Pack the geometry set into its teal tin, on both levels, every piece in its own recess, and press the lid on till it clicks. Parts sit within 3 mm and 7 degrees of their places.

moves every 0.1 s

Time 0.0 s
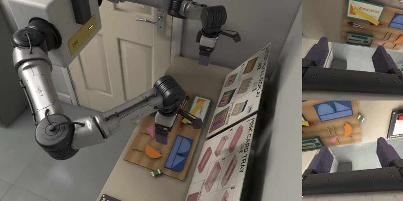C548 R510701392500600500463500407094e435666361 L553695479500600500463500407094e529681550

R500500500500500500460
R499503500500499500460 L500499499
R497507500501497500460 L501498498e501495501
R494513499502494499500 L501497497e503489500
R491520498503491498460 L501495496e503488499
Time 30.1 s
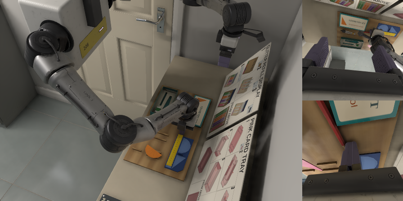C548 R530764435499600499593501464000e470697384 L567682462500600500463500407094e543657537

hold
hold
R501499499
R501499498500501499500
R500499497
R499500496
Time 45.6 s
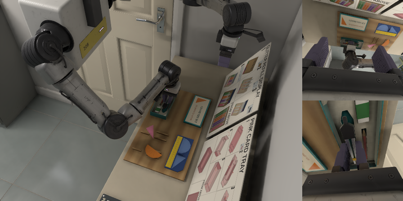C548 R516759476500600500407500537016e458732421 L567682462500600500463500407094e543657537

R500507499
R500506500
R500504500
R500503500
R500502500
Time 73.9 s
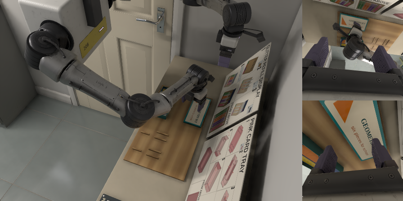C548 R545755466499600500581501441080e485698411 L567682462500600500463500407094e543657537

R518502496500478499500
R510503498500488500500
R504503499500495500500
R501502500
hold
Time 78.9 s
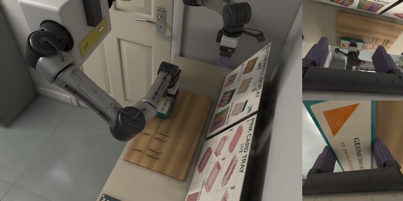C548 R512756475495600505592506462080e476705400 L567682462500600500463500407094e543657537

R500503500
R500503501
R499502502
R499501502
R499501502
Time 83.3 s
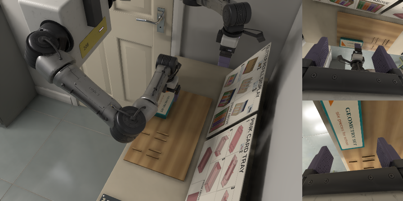C548 R511740466499600500593501462094e477695392 L567682462500600500463500407094e543657537

R500476489
R500486496
R500494499
hold
hold
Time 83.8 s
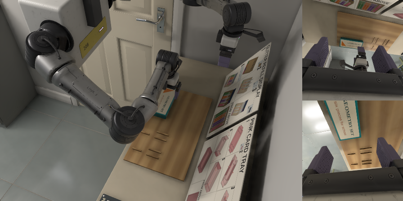C548 R511732463499600500593501462094e477691389 L567682462500600500463500407094e543657537

R500500500
hold
hold
hold
hold
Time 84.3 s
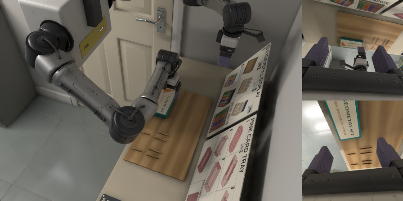C548 R511732463499600500593501462094e477691389 L567682462500600500463500407094e543657537

hold
hold
hold
hold
hold
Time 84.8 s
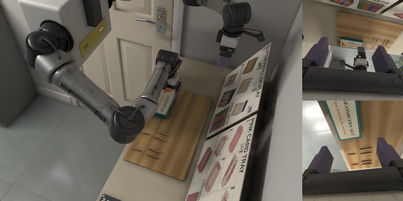C548 R511732463499600500593501462094e477691389 L567682462500600500463500407094e543657537

done
